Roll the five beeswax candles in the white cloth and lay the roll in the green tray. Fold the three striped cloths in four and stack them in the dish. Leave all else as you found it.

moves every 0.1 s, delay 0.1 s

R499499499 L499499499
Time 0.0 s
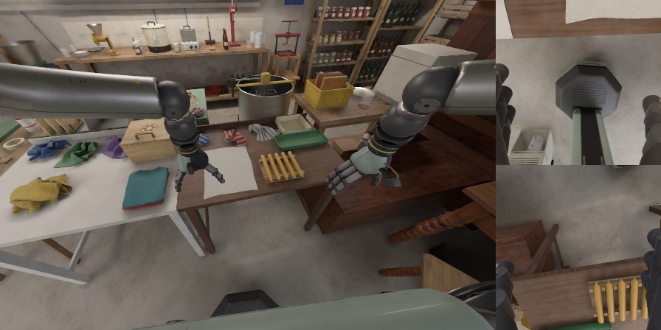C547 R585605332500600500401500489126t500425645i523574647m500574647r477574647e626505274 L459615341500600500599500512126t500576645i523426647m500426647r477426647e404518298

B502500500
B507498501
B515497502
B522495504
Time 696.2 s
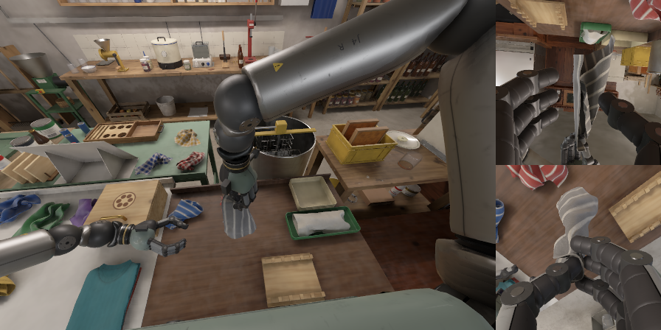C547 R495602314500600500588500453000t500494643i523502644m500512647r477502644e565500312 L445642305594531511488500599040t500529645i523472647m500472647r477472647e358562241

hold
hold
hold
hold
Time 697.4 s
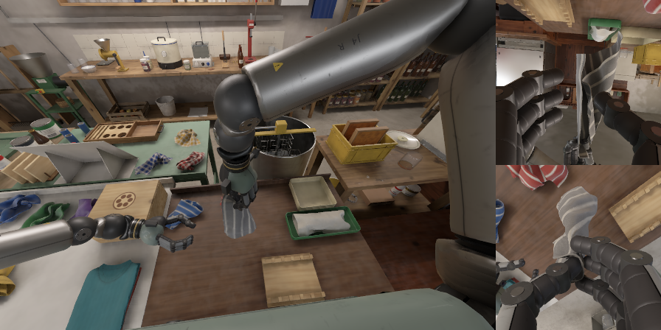C547 R495602314500600500588500453000t500494643i523502644m500512647r477502644e565500311 L452643308596527501499500600028t500524645i523478646m500478646r477478646e361565253

L519502506500507498500t500495498i500503499m500503499r500504499
L519501506500507498500t500499500i500501500m500501500r500501500
L519501506500507498500
L519502506500507497500
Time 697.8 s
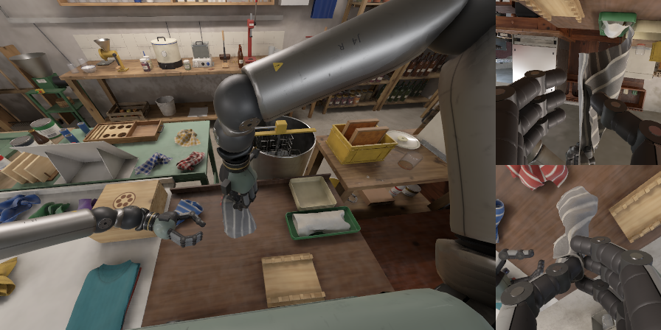C547 R495602314500600500588500453000t500494643i523502644m500512647r477502644e565500311 L460644311597524490510500599025t500522644i523479646m500479646r477480646e366568263

L519502505500506497500r500499500
L520502503500505498500
L520502502500504499500
L519502499
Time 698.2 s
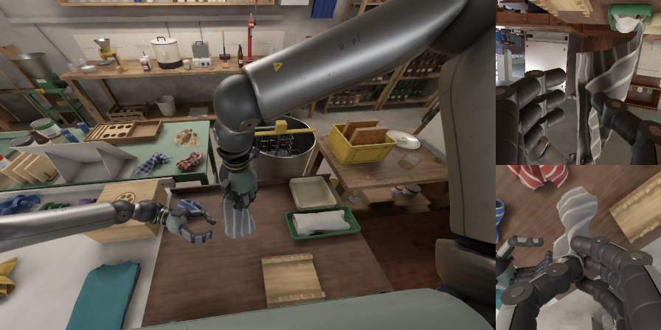C547 R495602314500600500588500453000t500494643i523502644m500512647r477502644e564500311 L468646313596521482518500598025t500522645i523479646m500479647r477479646e371572272

L519503496500501500500
L519503495
L519503495
L517502496
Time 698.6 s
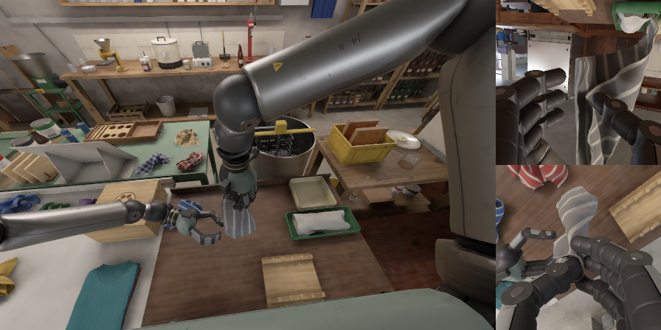C547 R495602314500600500588500453000t500494643i523502644m500512647r477502644e564500311 L476647311596521481519500598025t500522645i523479646m500479647r477479646e374575275

L515502497
L512502497
L508501497
L504500498
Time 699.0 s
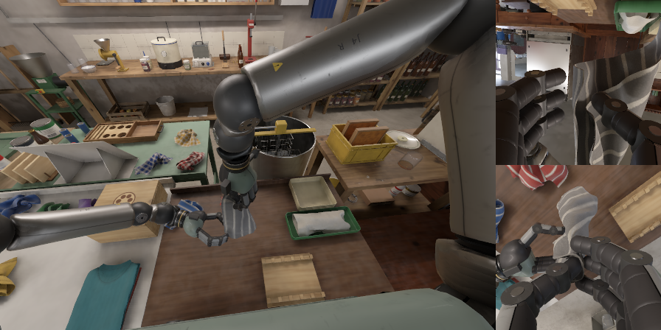C547 R495602314500600500588500453000t500494643i523502644m500512647r477502644e564500311 L481648310596521481519500598025t500522645i523479646m500479647r477479646e375577276

hold
L501499499
hold
Lt500499500i500501500m500502500r500501500
Lt500496500i500505500m500505500r500505500
hold
Lt500496500m500505500
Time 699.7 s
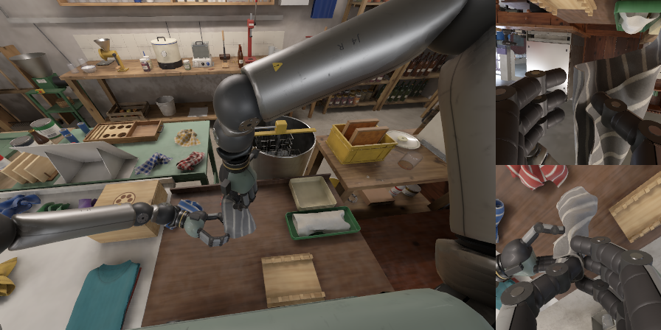C547 R495602314500600500588500453000t500494643i523502644m500512647r477502644e564500311 L481648310596521481519500598021t500521645i523481646m500482647r477481646e375577276

Lt500496500i500505500m500505500r500505500
Lt500496500i500505500m500505500r500505500
Lt500496500m500505500
Lt500496500i500505500m500505500r500505500
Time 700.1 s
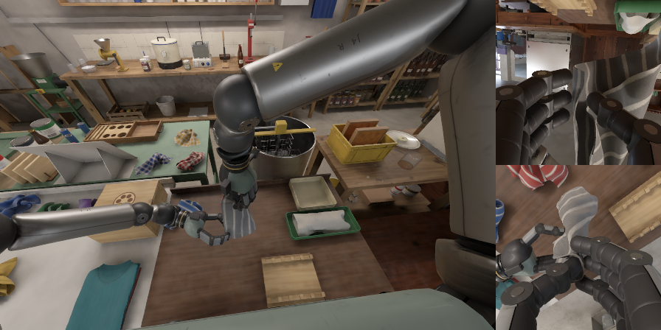C547 R495602314500600500588500453000t500494643i523502644m500512647r477502644e564500311 L481648310596521481519500598012t500517645i523487647m500487647r477487647e375577276

Lt500496500i500505500m500505500r500505500
Lt500496500i500505500m500505500r500505500
Lt500496500i500505500m500505500r500505500
Lt500496500i500505500m500504500r500505500
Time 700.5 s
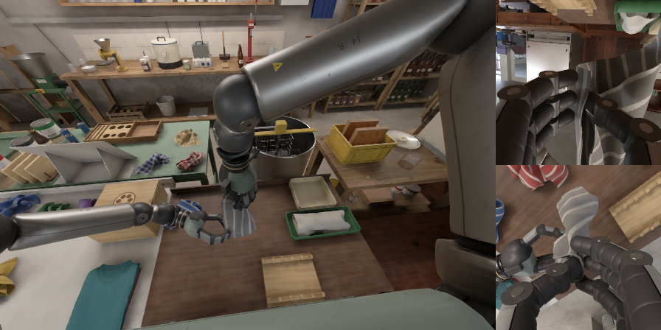C547 R495602314500600500588500453000t500494643i523502644m500512647r477502644e564500311 L481648310596521481519500598002t500512645i523492647m500493647r477492647e375577276

Lt500496500i500505500m500506500r500505500
Lt500495500i500505500m500507499r500505500
Lt500494500i500505500r500505500
Lt500495498i500501499m500505498r500501499
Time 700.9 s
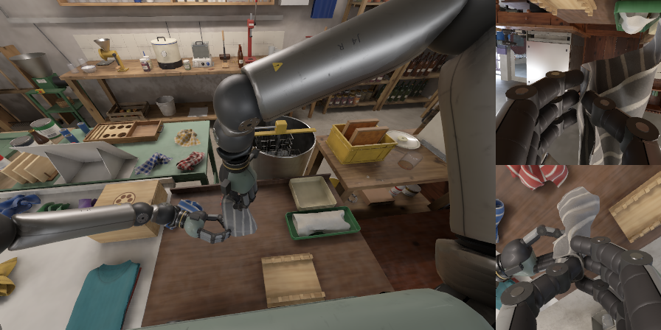C547 R495602314500600500588500453000t500494643i523502644m500512647r477502644e564500311 L481648310596521481519500598001t500512646i523497647m500494648r477497647e375577276

Lt500490495i500503498m500508496r500504498
Lt500486493i500505497m500512495r500505497
Lt500485493r500506498
Li500504499
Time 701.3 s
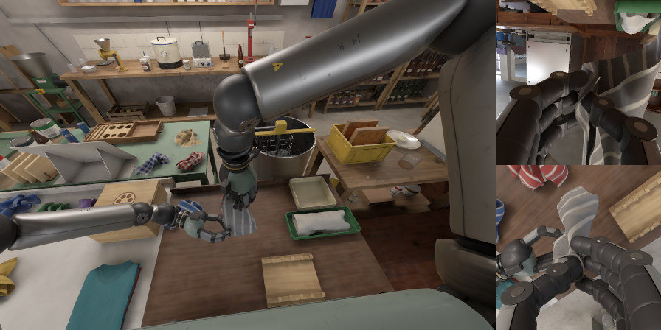C547 R495602314500600500588500453000t500494643i523502644m500512647r477502644e564500311 L481648310596521481519500598000t500510646i523502644m500493649r477501645e375577276

Lt500486494
hold
hold
hold
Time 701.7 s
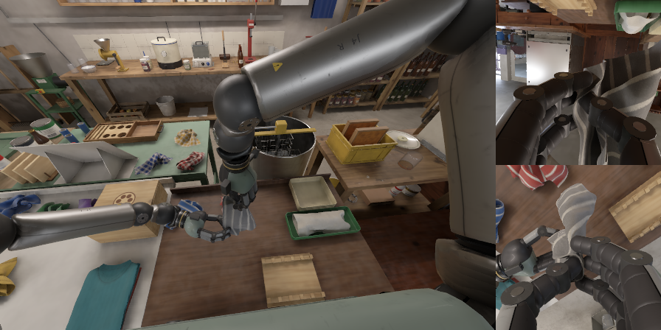C547 R495602314500600500588500453000t500494643i523502644m500512647r477502644e564500311 L481648310596521481519500598000t500509645i523504644m500492649r477503645e375577276

R501499499
hold
hold
hold
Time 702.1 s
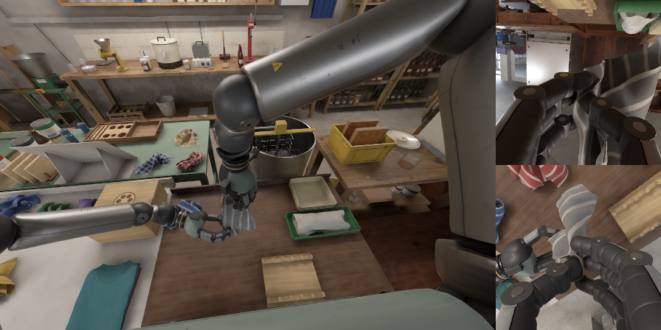C547 R494602314500600500588500453000t500494643i523502644m500512647r477502644e564500311 L481648310596521481519500598000t500509645i523504644m500492649r477503645e375577276

R502500499500502501500e501499500 L499497499501499502500
R502501499499505502500 L497495499501499504500
R503501499499507503500 L494492499501498507500
R503502499499509504500 L491489499502497510500
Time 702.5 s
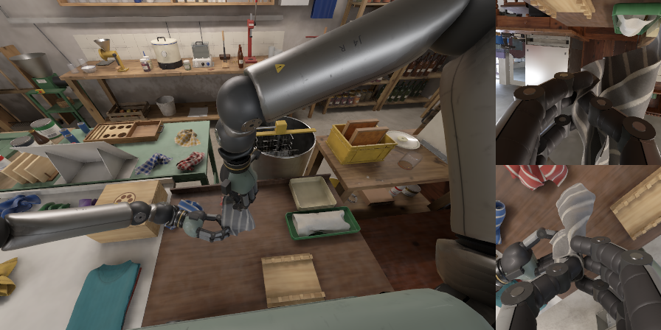C547 R495603314497600499585502448000t500494643i523502644m500512647r477502644e567501312 L480647310595527483517500598000t500509645i523504644m500491649r477504644e373573274

R503503499499511504500 L489486499502497511500
R503503499498513505500 L488485499502497513500
R503504499498513505500 L488485499502497513500e490473491
R504505499498513505500 L489484499502496513500
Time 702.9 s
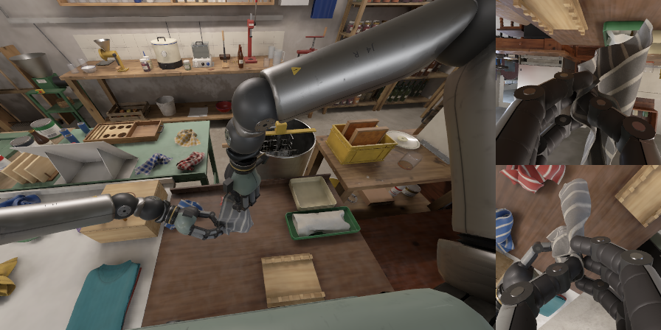C547 R495604315490600498574506433000t500494643i523502644m500512647r477502644e573505314 L474641310589544489512500599000t500508645i523504644m500491650r477504644e368562269

R504505499498513506500 L490482499502496513500
R504505499498512505500 L491482499501497513500
R504506499498511505500 L491482500501497513500
R503506499498510505500 L492481500501497513500
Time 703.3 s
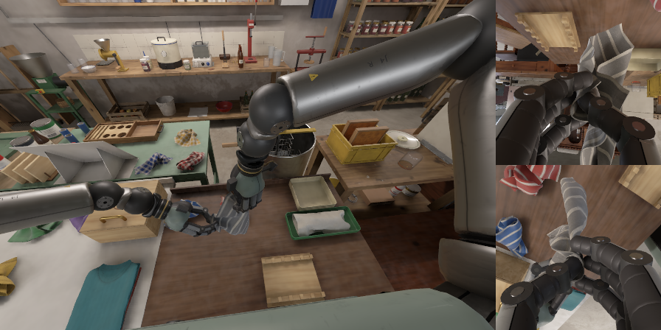C547 R496606315482598497559509420000t500494643i523502644m500512647r477502644e580510315 L469634311579561496506500600000t500508645i523504644m500491650r477504644e364553264

R504507499497510505500e514510502 L493482500500497513500
R504508499497510505500 L494481500500496513500
R504508499497510505500 L495481500500496512500
R503509499497509506500 L495481499500497513500
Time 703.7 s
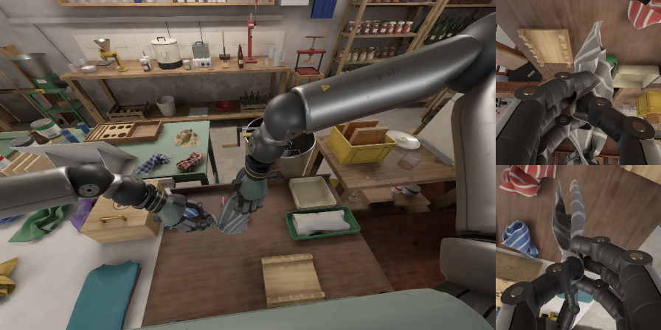C547 R497610315474597496546508411000t500494643i523502644m500512647r477502644e586515316 L465626311567575500500500600000t500508645i523504644m500491650r477504644e364546263

R503510499497509507500 L495480500500497514500
R504511499496510507500 L496480500500497514500
R504513499495510508500 L498480500500497514500
R503516499495510509500 L499480499499497514500
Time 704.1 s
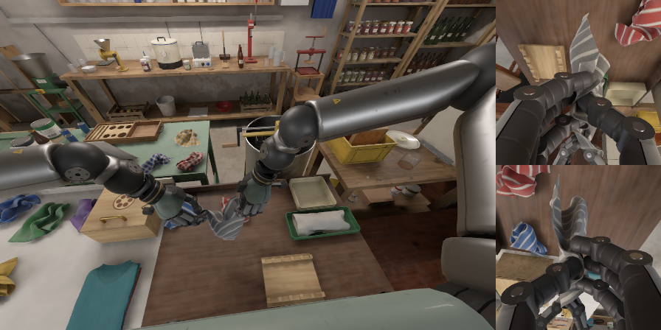C547 R498616315463593494531507405000t500494643i523502644m500512647r477502644e595523316 L463618311550587503495500600000t500508645i523504644m500491650r477504644e367537267

R503518500495510510500 L499480499499497515500e520469520
R503517500495509510500 L499481500499497515500
R503515499496507510500 L500482500499498513500
R502513499496506508500 L500484499500498511500
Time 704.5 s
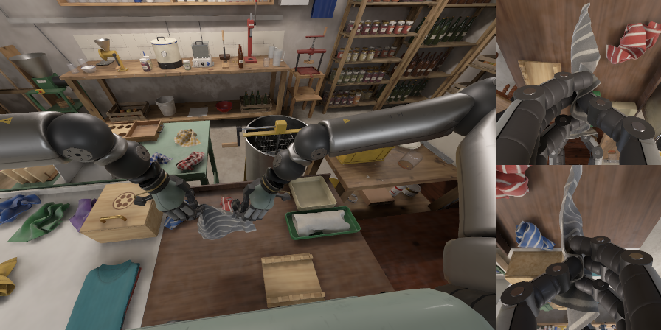C547 R498623315449586493518503402000t500494643i523502644m500512647r477502644e605535314 L461609311530595503490500600000t500508645i523504644m500491650r477504644e376524275

R501510499497505506500 L499488499500498509500
R500506499498504504500e506508497 L499492499499499506500
R499503498499502502500 L500495499
L499498499500500501500
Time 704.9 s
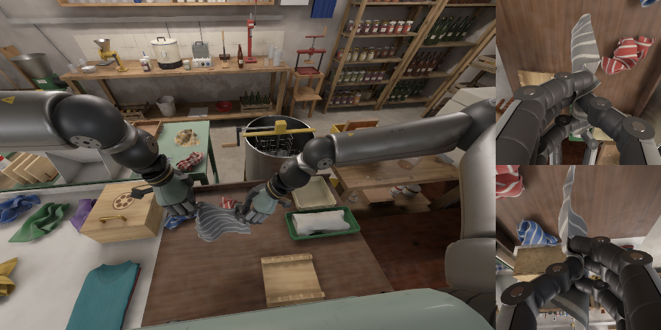C547 R498626315443582493512500401000t500494643i523502644m500512647r477502644e609540312 L461606311521598503488500599000t500508645i523504644m500491650r477504644e381518279

R500500499
hold
hold
L501499499
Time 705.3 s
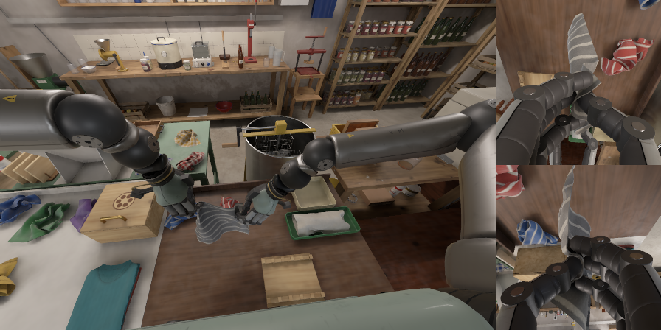C547 R498626315443582493512500401000t500494643i523502644m500512647r477502644e609540312 L461606311520598503488500599000t500508645i523504644m500491650r477504644e381518279

R500499499
R499499499
hold
hold
